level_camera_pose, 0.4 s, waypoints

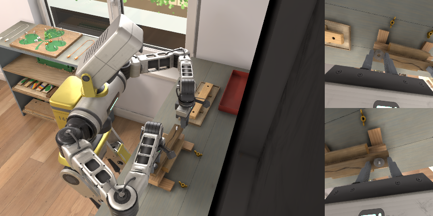R -33 1001 705, 0 100 0, -42 -1 -91, 47. L 100 968 908, 0 100 0, -43 0 -91, 29. Base. Camera 1115, 0 69 72, 100 0 0
R492750426500600500458499409047 L525742477500600500457500409029 B500500500

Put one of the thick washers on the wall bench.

R492751426500600501457501410047 L543752475500600500457500410019
